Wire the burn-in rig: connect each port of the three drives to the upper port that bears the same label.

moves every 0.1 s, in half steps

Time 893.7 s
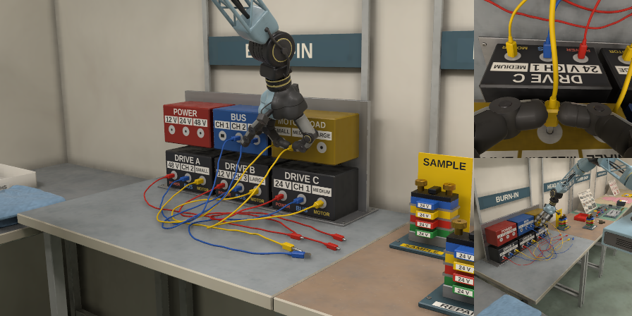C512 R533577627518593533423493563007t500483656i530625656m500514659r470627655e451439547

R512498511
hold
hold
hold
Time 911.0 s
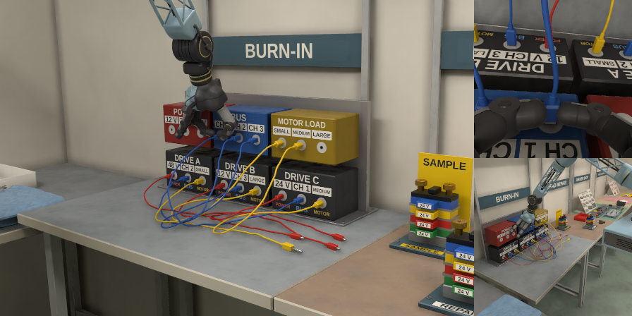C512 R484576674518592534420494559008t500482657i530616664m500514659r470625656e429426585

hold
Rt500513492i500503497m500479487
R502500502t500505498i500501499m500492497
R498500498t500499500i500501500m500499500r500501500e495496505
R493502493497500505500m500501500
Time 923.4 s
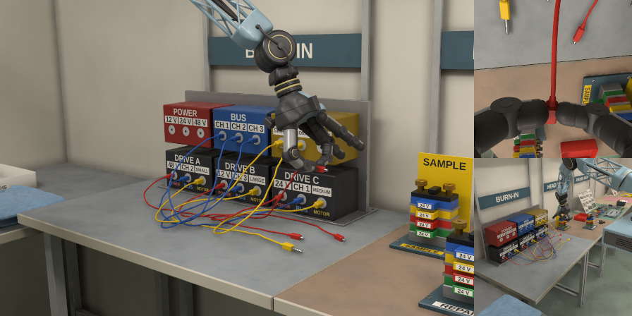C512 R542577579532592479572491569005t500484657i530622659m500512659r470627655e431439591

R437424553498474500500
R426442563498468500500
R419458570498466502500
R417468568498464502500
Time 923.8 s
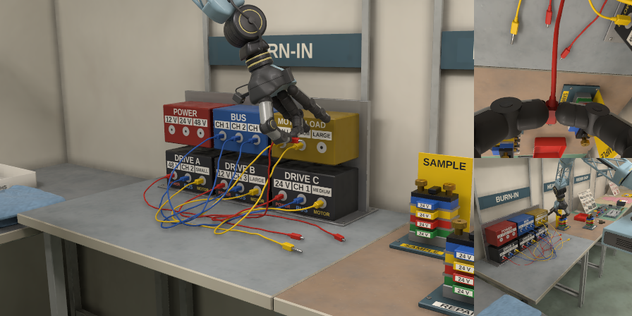C512 R528564591536592486555491583005t500484657i530622659m500512659r470627655e419420592

R415476570500464502500
R413482573500462502500
R413486573500462502500
R415490572500462500500
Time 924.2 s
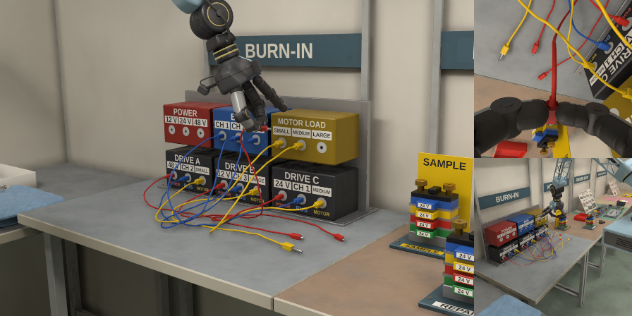C512 R510560606538592496531492595005t500484657i530622659m500512659r470627655e409408592

R413492575500464500500
R413496575498464502500
R413498575498462502500
R417500572500462502500
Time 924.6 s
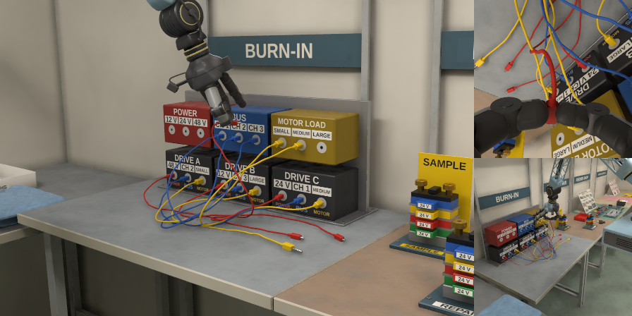C512 R494559620538592504508493599005t500484657i530622659m500512659r470627655e401402592

R415500574500462502500
R415500574500462500500
R416502576500462500500
R418502578500462502500
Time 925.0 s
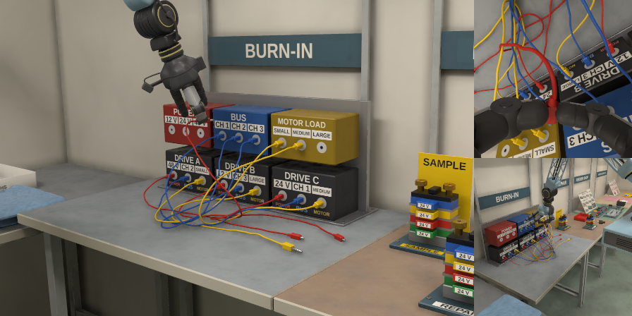C512 R475559638535592515477493597005t500484657i530622659m500512659r470627655e395398593

R420504580500462502500
R422506579500462500500
R423508583500464500500
R427510587500464502500
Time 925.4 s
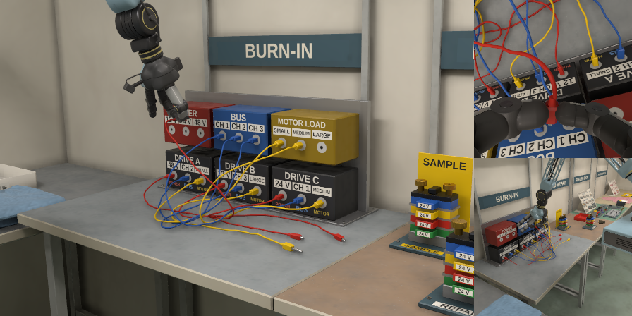C512 R458560655530592523452494588005t500484657i530622659m500512659r470627655e392398595

R436512590500464502500
R450520594500466502500
R465526600502468500500
R487538595502474500500
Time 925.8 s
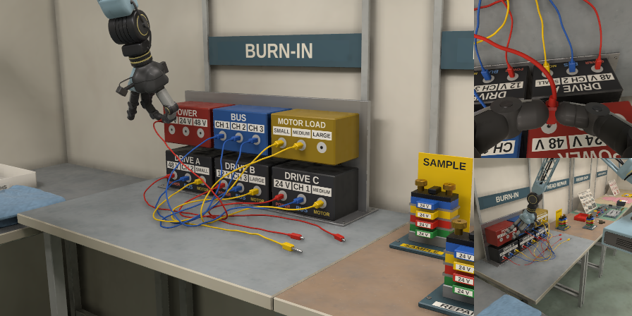C512 R447564674523593529432494573005t500484657i530622659m500512659r470627655e394404600

R506542586502482500500e531562534
R516542570502488502500e531564532
R518540556502492502500e528556524
R515534538502496500500e523546519
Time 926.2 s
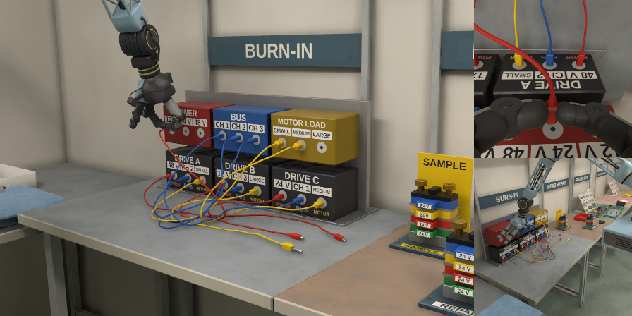C512 R449573690519593532425493566005t500484657i530622659m500512659r470627655e400416606

R513526524
R510514511
hold
hold
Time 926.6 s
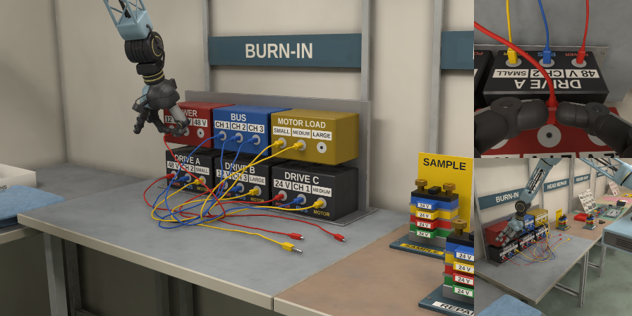C512 R451576693519593532425493565005t500484657i530622659m500512659r470627655e402421608

hold
hold
hold
R505500505500498500500
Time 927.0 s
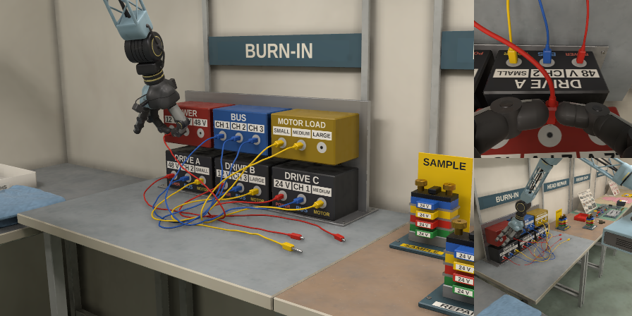C512 R451576693520593533425493565005t500484657i530622659m500512659r470627655e402420608

R512500512
R516500516
R515500518
R513500518
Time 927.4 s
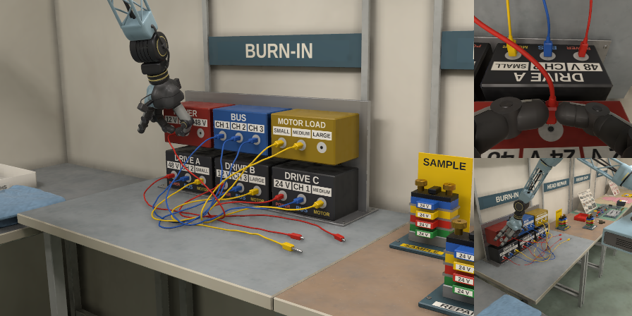C512 R453577696519593533424493565005t500484657i530622659m500512659r470627655e404423608

R513500518
R514500516500498500500
R516498516500496500500
R519498518502494500500
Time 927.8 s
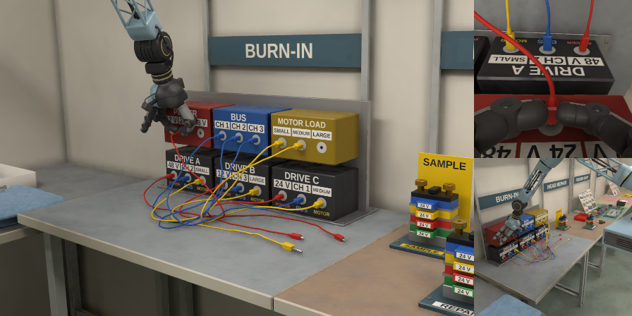C512 R456577699518593532423493563005t500484657i530622659m500512659r470627655e406425608

R521498521
R519500520502496498500
Rr500501499
R512500514500502500500r500504496
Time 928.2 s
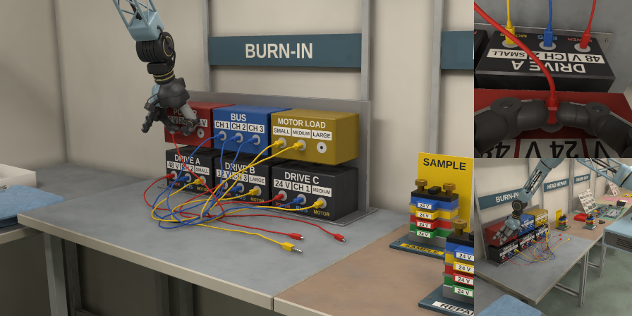C512 R457576700518592534421493561005t500484656i530622659m500513659r470627654e408427607

hold
R512500512t500513493m500479487r500502498
R507500507t500504498m500492497r500499501
R502500502t500499500m500499500r500497503
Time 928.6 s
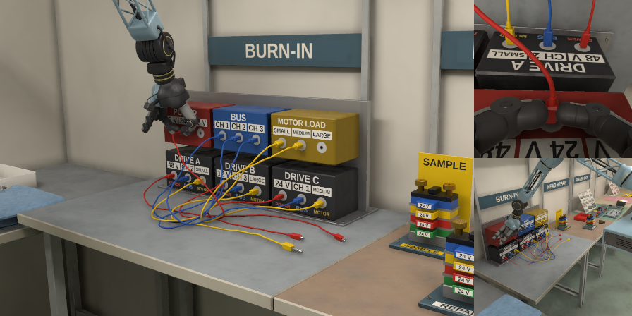C512 R457576700518592534422493562005t500484657i530622659m500513659r470630652e408426608

R500500500m500501500
R502498498t500499500
R501484490498502500500t500499500r500499501
R500468474498506500500t500497500m500502500r500499501
